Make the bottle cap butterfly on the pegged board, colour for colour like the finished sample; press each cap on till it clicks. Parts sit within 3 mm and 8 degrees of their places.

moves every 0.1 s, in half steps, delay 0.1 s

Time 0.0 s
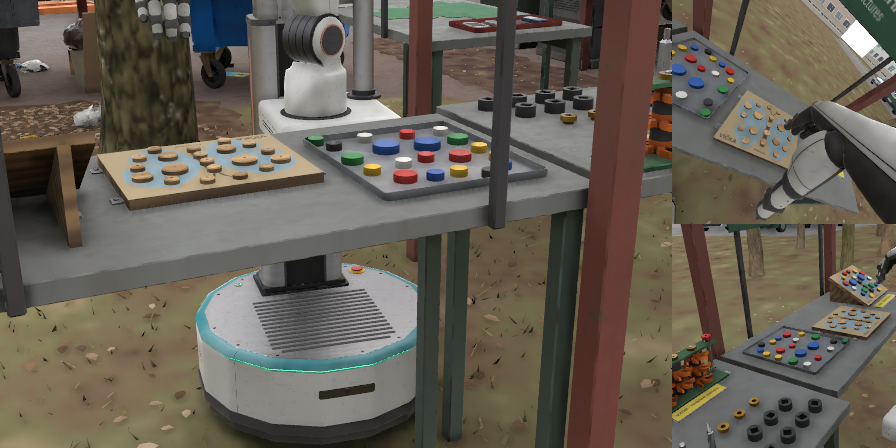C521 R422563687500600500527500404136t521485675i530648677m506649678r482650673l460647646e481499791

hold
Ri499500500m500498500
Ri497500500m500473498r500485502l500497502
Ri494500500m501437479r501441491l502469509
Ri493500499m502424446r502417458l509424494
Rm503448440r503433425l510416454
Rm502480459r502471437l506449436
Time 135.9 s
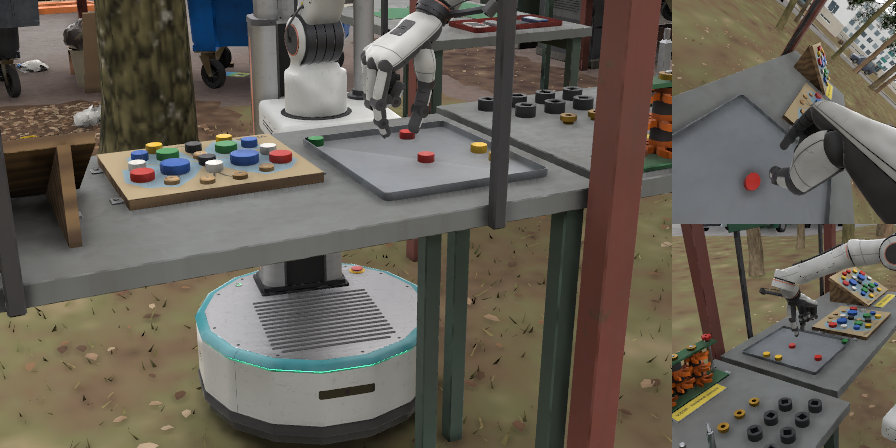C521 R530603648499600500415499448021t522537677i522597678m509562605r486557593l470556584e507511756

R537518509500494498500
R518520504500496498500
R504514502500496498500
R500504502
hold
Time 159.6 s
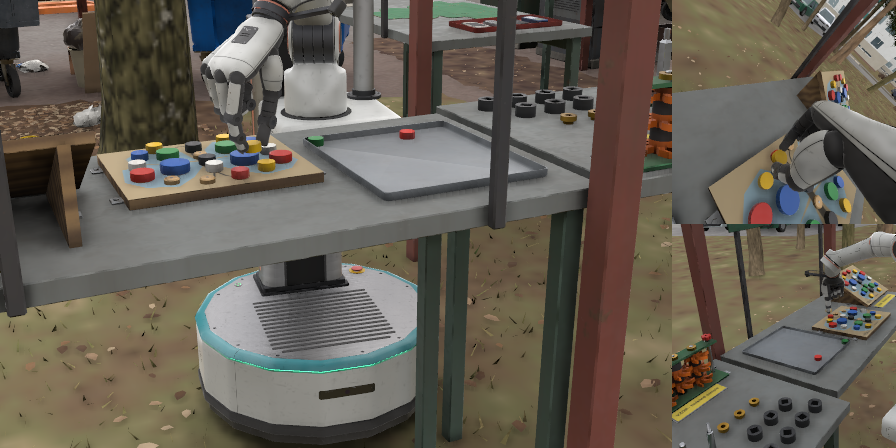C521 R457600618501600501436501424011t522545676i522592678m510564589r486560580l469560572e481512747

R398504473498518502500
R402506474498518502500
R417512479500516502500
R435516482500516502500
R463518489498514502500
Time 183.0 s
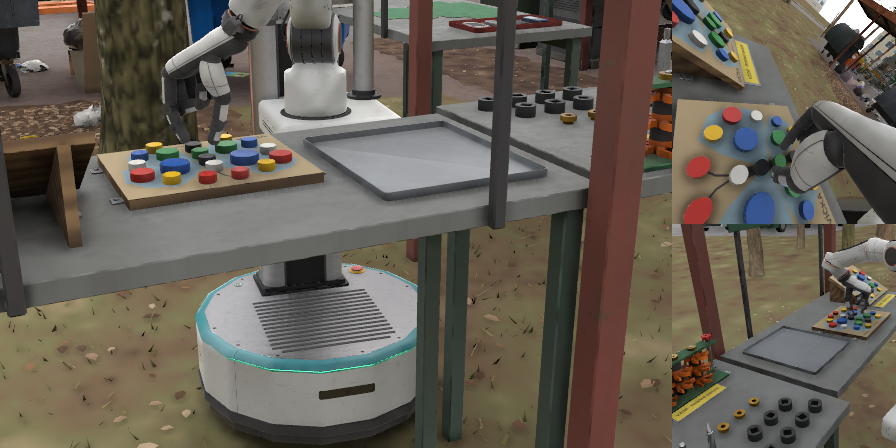C521 R438602640500600500403501526019t520539677i521595678m509562595r486559584l469558576e480520737

R525498414500462502500m499500503r500499507l501500504
R523498416498464502500m499500503l501500502
R520498425496468500500m500500503r500500503l501500502
R518498433496470500500m500500503r500500502l500500502
R514500455496480500500m500500503l500500502
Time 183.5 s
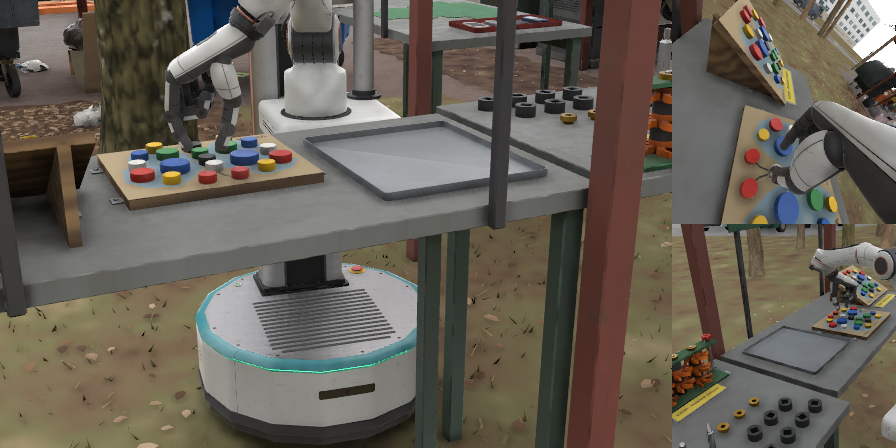C521 R444601618500600501400500494019t521538677i522595678m509562601r486557593l469557582e481529727

R508502473496488500500m500500503
R503500490498494500500m500500503l501499501
Rm500500503l501499501
hold
R500498502498500500500
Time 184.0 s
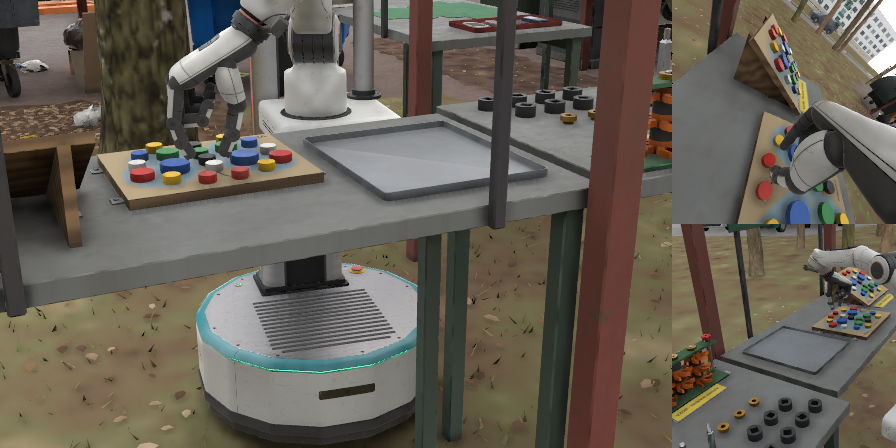C521 R445602613500600501401500485019t521538677i522595678m509561605r486557594l470556584e482531726

hold
Ri500501500
Rt521508500i499516501m499502505r500500502
Rt555533489i501553496m497516545r499500524l500499508
Rt569559468i505581479m495577572r494538568l495510541
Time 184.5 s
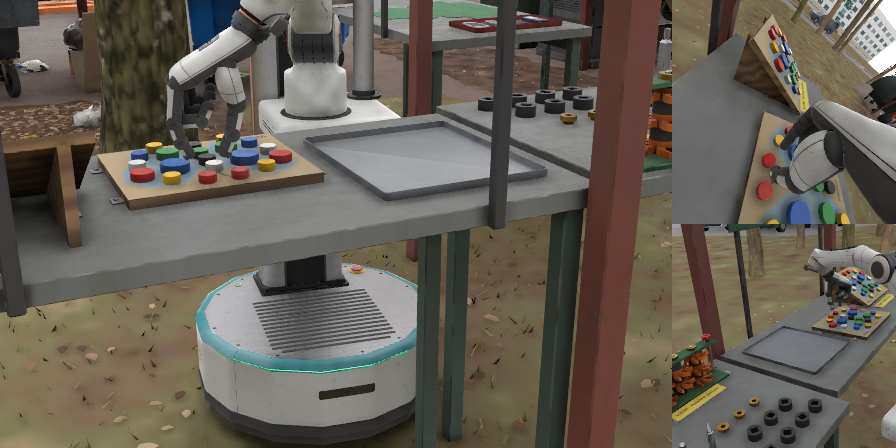C521 R445602613500600500401500485020t536543677i521607679m509562611r486557596l470555585e482531726

Rt547577446i514581463m494639538r490612563l482559562
Rt501578439i512545472m501633487r491637517l469607531
Rt481550460i510518485r495601474l480602491
Rt487519484i504508492m503515488r500528484l494542485
Rt500497503i498492509m500491508r500502498l500510492
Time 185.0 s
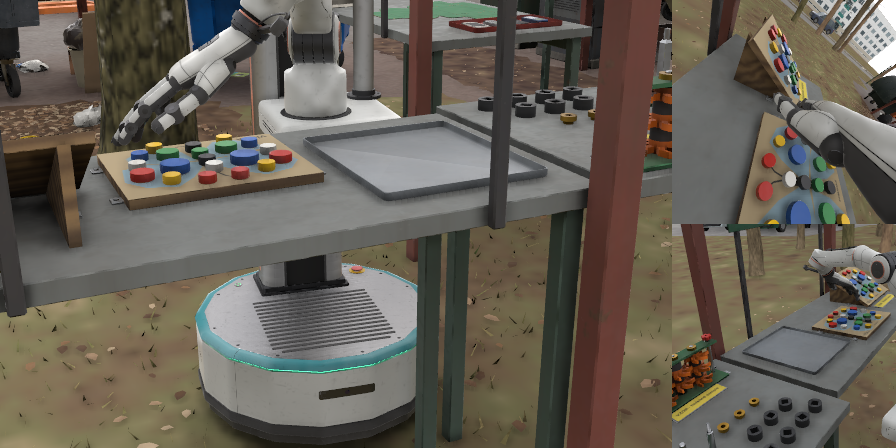C521 R445602613500600500401500485040t583645606i536697644m506715648r475698646l442665631e482530726

Rt499479514i488448534m499436530r502467519l501490507
Rt486461519i486401539m500374505r506399512l509447516
Rt468446510i493397520m503371450r509370462l522400490
Rt455440496i500426500m503424434r507410431l522409450
Rm502480459r504469443l506453445
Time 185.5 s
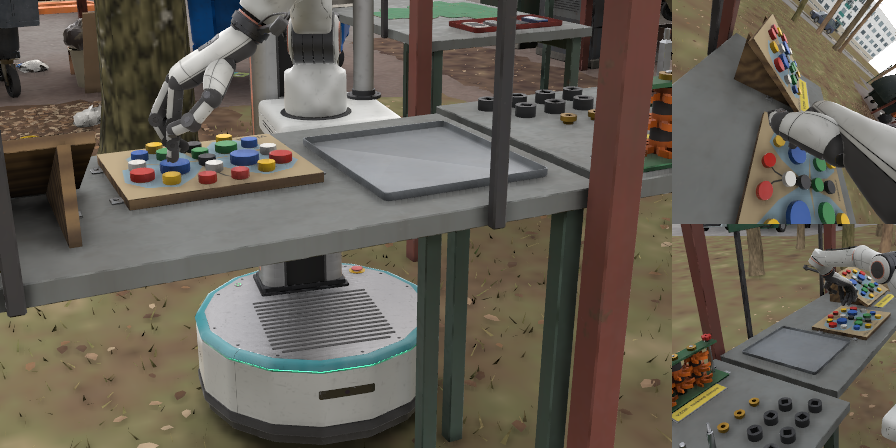C521 R445602613500600500401500485000t558596625i523591682m507569635r484568636l461579635e482531726

R500498502t480477495i501487497l507491469
Rt492496495i501495499m500499497r501499491l505500492
R500502502t497499496i500496499m501500493r500501494l502501494
R500514502t498499497
R500526502t499499498m500500496
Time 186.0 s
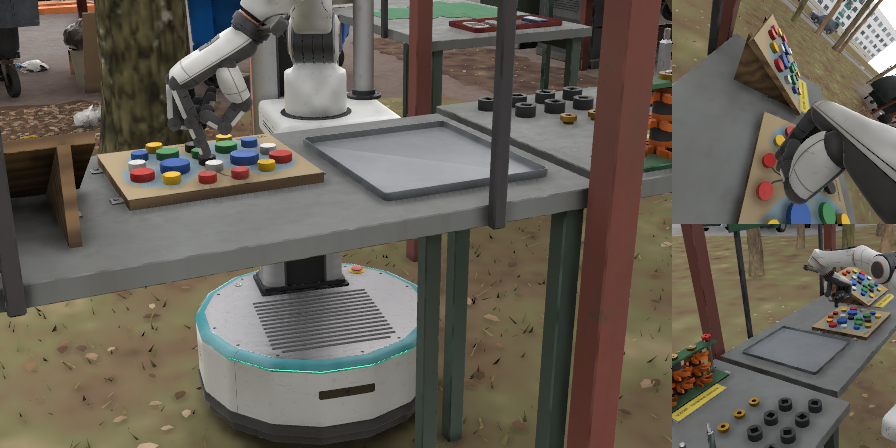C521 R445603613500600500401500485000t531563616i524569677m509562608r486557594l469555587e482531726

R500530502
R500526502
R500528502
R502534502i500501500
R504534502i500501500
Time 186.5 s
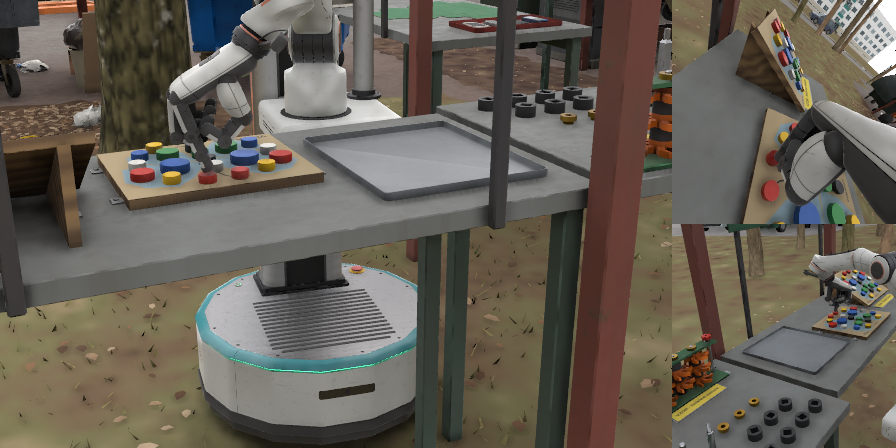C521 R444608612499600499401499485000t530562614i525566676m509562606r486557594l469555585e481531726

R508530501i499504501
R510506503
R518484506i499506502
R539476517i500502501
R556474529i500499500
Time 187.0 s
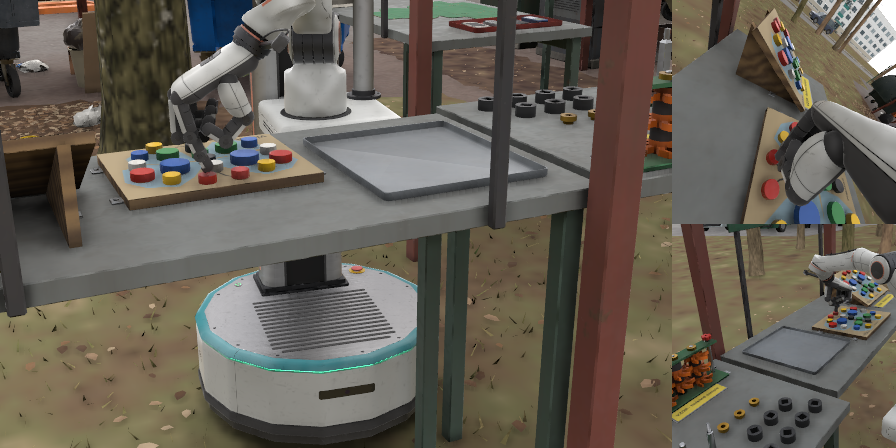C521 R447607613500600500401500485000t530563614i524570677m509562606r486557594l469555585e483530727

R554488529
R538504519
R523518510
R510526505
R502530504
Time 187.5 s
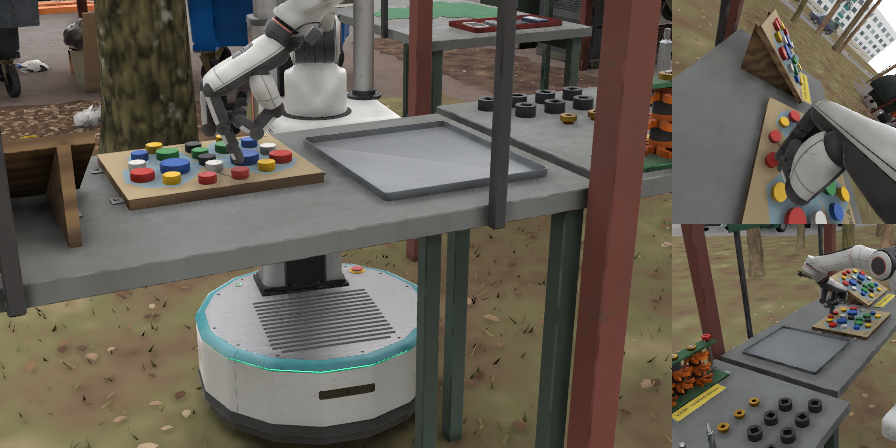C521 R458607618499600500401499485000t530562614i524568677m509562606r486557594l469555585e487526730

R502534504
R504536504
R506530504
R507508507
R513484511
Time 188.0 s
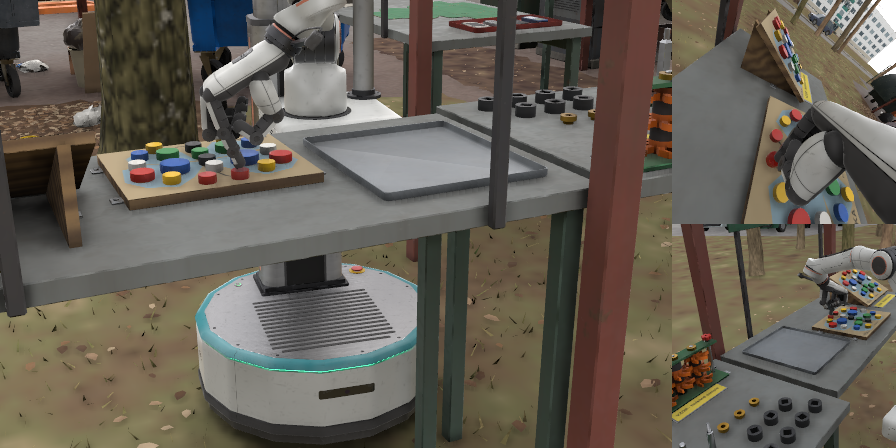C521 R457608618499600498401499485000t530562614i525566676m509562606r486557594l469555585e487525731

R529476533i500502501
R544474550i500501500
R542490548
R529504535
R516518519i500498500
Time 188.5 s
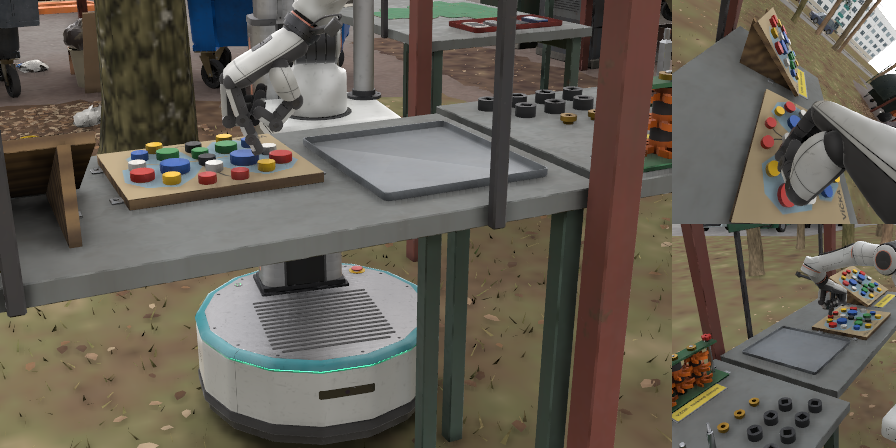C521 R466605627500600499401499485000t530562614i525568677m509562606r486557594l469555585e490518739

R507526509i500497499
R502532504i500498500
R502534504i500502501
R504536504
R506530502
